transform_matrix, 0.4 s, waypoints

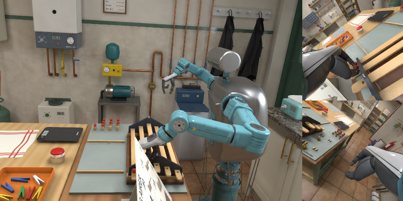R 414 -268 1049, -2 17 -99, 99 14 0, 14, tips 15 27 125, 15 67 126, 7 43 74. L 492 528 986, 3 -18 -98, -99 -15 0, 3, tips 15 -34 124, 16 -59 125, 7 -45 63. Base. Camera 448 1392 1516, 4 -95 -31, -100 -6 6
right matrix: -0.141 0.990 -0.021 0.414 0.975 0.143 0.171 -0.268 0.172 0.004 -0.985 1.049; gripper: 0.014; thumb: 0.015 0.027 0.125; index: 0.015 0.067 0.126; middle: 0.007 0.043 0.074
left matrix: 0.149 -0.989 0.028 0.492 -0.972 -0.151 -0.178 0.528 0.180 -0.001 -0.984 0.986; gripper: 0.003; thumb: 0.015 -0.034 0.124; index: 0.016 -0.059 0.125; middle: 0.007 -0.045 0.063
base: 0.000 0.000 0.000

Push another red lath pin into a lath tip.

left matrix: 0.149 -0.989 0.028 0.491 -0.972 -0.151 -0.178 0.529 0.180 -0.001 -0.984 0.971; gripper: 0.000; thumb: 0.016 -0.039 0.123; index: 0.017 -0.053 0.123
